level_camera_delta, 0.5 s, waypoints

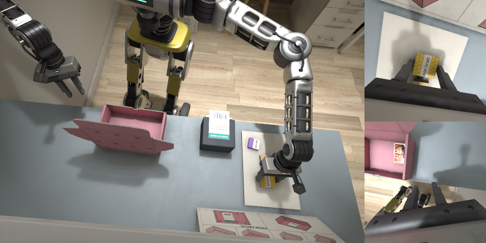R -338 631 374, 16 95 -26, -97 9 -24, 33. L 352 744 102, -1 97 -24, -100 0 5, 60. Base. Camera 1586, 5 92 39, 100 -5 0

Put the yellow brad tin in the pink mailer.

R501500499500500500499 L495470500500500500492 B500500500
